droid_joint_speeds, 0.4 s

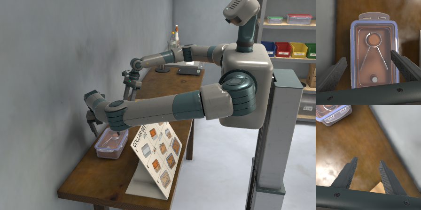R joints 71 55 -80 86 -93 65 -23, 692 -362 130, 21 27 -94, 78 -62 0, 56. L joints 77 8 -91 59 -85 68 -32, 706 -61 99, -6 -32 -94, -98 -16 12, 112. Torso joints 910. Base. Camera 142 1137 907, 21 -87 -44, -97 -22 -2

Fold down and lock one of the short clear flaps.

[0.00, 0.00, 0.00, 0.00, 0.00, 0.00, 0.00, 0.57, 0.05, 0.18, -0.10, 0.43, -0.27, -0.21, 1.03, 0.13, 0.000, 0.000, 0.000, 0.000]
